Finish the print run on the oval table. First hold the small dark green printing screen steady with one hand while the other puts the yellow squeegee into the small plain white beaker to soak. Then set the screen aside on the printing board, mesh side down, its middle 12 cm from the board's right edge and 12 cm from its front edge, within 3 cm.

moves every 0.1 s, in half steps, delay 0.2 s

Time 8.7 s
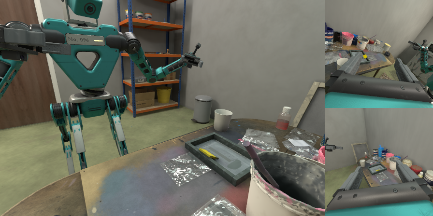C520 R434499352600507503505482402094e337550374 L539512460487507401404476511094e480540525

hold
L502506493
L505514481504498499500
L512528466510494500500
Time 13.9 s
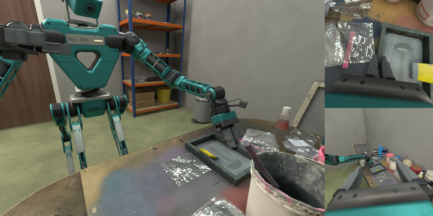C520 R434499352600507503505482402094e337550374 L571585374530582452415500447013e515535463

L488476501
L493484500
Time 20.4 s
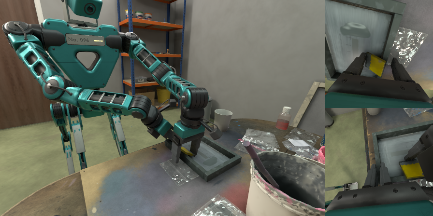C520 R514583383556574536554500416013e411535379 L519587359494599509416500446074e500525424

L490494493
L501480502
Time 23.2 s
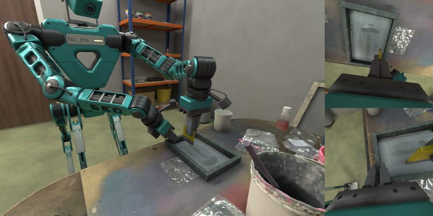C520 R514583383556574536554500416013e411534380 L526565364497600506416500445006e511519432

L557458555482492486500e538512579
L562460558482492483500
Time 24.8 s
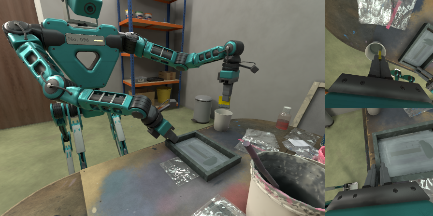C520 R514583383556574536554500416013e411534380 L574551415500600500434500425006e527512471

hold
hold
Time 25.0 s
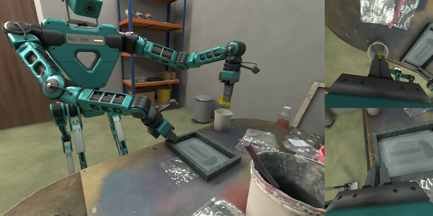C520 R514583383556574536554500416013e411534380 L574551416500600500434500425006e528512470

L501516502
L501534504e494520505
L501554504
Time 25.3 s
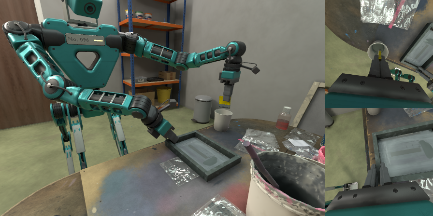C520 R514583383556574536554500416013e411534380 L574553416500600500434500425006e527512471

L501568502
L500574500
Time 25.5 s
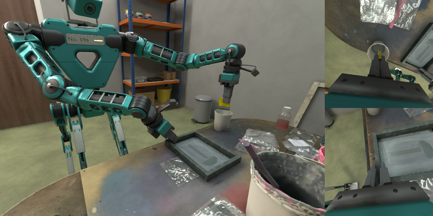C520 R514583383556574536554500416013e411535379 L574556416500600500434500425006e527515471

L500570500
L500554500
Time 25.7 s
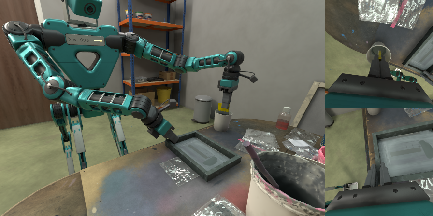C520 R514583383556574536554500416013e411535379 L574564416499600500433500425006e526518471

L500540500
L500528500
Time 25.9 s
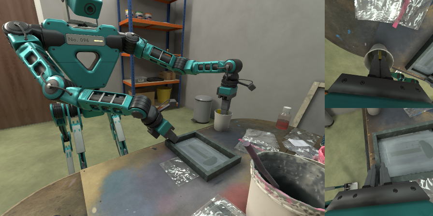C520 R514583383556574536554500416013e411535379 L574572416499600500434500425006e525520471

L500520500
L500510500
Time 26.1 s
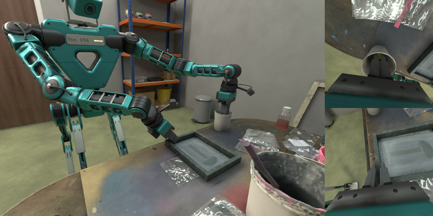C520 R514583383556574536554500416013e411535379 L574576416500600500433500425006e524521470

hold
hold
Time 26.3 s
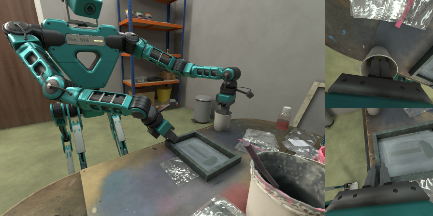C520 R514583383556574536554500416013e411535379 L574577416500600500433500425006e524521470

L500500500500500500510
L500500500500500500508
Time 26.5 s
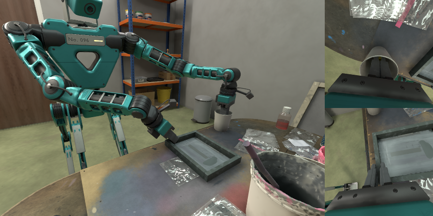C520 R514583383556574536554500416013e411535379 L574577416500600500433500425006e524521470

hold
hold
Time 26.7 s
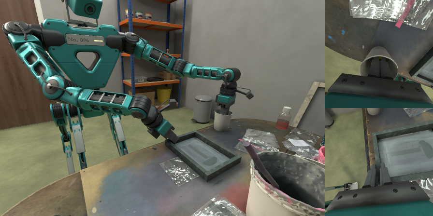C520 R514583383556574536554500416013e411535379 L574577416500600500433500425006e524521470

hold
hold
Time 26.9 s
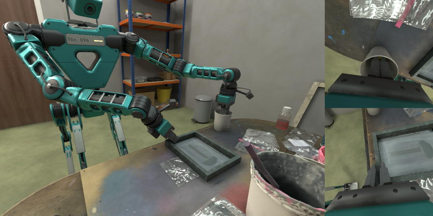C520 R514583383556574536554500416013e411535379 L574578416500600500433500425006e524521470

hold
hold
